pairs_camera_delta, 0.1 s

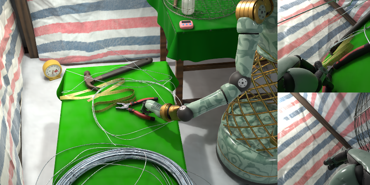R 222 -479 1637, -79 37 -48, -61 -55 57, 81, tips 13 -10 103, 18 89 104, 3 90 105. L 23 83 1531, -39 47 79, 75 66 -2, 0, tips 31 -69 73, 18 -46 106, 4 -34 54. Camera 1110, -4 -74 -68

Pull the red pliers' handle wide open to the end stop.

R: position x=+0 y=+0 z=+0 rotation rx=+0.0 ry=-0.1 rz=+0.1 | L: position x=-6 y=+6 z=-5 rotation rx=-0.6 ry=-1.3 rz=-1.5 thumb thumb_x=-1 thumb_y=-1 thumb_z=-1 index index_x=-1 index_y=+4 index_z=-2 middle middle_x=+0 middle_y=+0 middle_z=+0
